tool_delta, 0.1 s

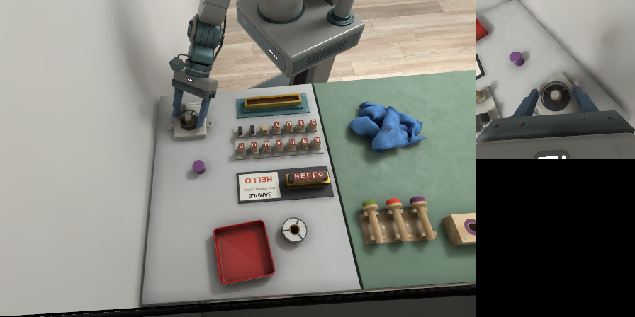R -174 620 455, -30 75 -58, -89 0 46, 69. Base. Camera 660, -5 89 46, 100 6 0

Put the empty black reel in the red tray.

R500500500500500500482 B500500500
